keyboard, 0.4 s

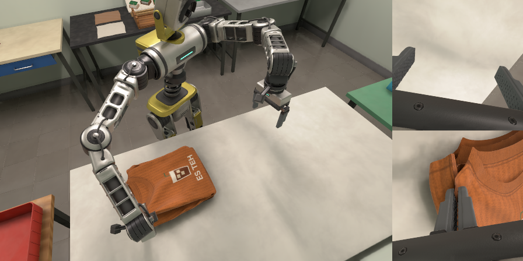R -222 817 239, -17 91 38, -38 -42 82, 4. L 236 561 524, 3 100 -1, -53 3 85, 110. Base. Camera 912, -3 78 63, 100 4 0

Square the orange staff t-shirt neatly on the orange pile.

R> d2 f4 s4 i3 j1 x2
